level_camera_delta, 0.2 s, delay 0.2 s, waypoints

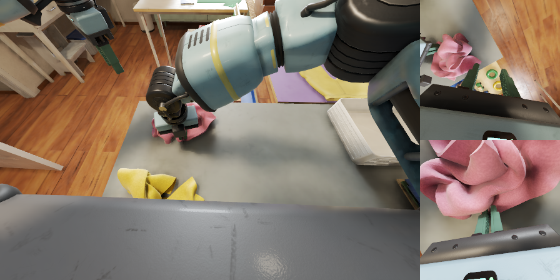R -94 405 257, -2 99 11, 97 0 24, 6. L -270 230 383, 1 100 0, -70 0 72, 45. Base. Camera 428, 0 86 51, 100 0 0

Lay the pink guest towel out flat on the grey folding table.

R512460474497488498495 L500500500 B500500501
